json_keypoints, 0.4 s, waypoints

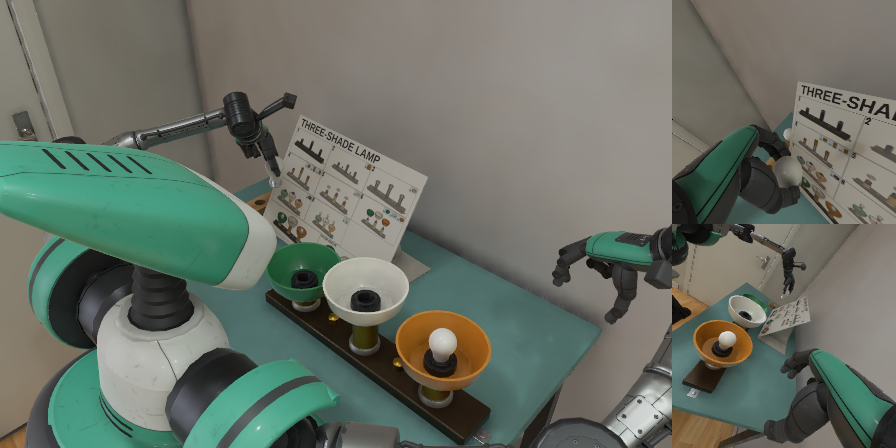R 540 -331 274, 2 14 -99, 18 97 14, 70, tips 15 5 124, 23 90 125, 6 89 125, -10 40 66, -21 39 60. L 546 397 214, 27 -14 -95, -50 -87 -1, 38, tips 15 -18 125, 24 -71 125, 6 -70 125, -10 -42 56, -22 -41 51. Base. Camera -137 -504 823, 57 59 -57, 71 -70 -1
{"right": {"points": [537.6, -347.9, 392.6, 531.9, -374.5, 267.4, 547.9, -287.0, 280.3], "thumb": [14.8, 4.7, 124.2], "index": [23.5, 89.7, 124.9], "middle": [6.0, 89.3, 125.1], "ring": [-9.6, 39.9, 66.0], "little": [-21.1, 38.8, 59.7]}, "left": {"points": [513.8, 413.7, 328.7, 531.4, 371.8, 213.9, 560.4, 421.9, 214.7], "thumb": [14.7, -17.9, 124.6], "index": [23.6, -71.1, 125.3], "middle": [5.8, -70.4, 125.0], "ring": [-10.1, -42.1, 56.2], "little": [-21.7, -41.4, 51.4]}, "base": [0.0, 0.0, 0.000]}

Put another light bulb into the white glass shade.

{"right": {"points": [537.5, -347.9, 392.8, 531.8, -374.5, 267.6, 547.8, -287.1, 280.5], "thumb": [14.9, 4.7, 124.3], "middle": [6.1, 89.2, 125.1], "ring": [-9.7, 40.0, 65.9], "little": [-20.8, 38.8, 59.7]}, "left": {"points": [468.1, 268.0, 348.9, 488.7, 231.3, 234.5, 510.5, 268.9, 234.6], "thumb": [15.8, -30.6, 122.7], "index": [22.6, -63.8, 123.6], "middle": [5.8, -65.0, 123.4], "ring": [-10.5, -41.6, 56.6], "little": [-21.1, -40.5, 52.1]}}
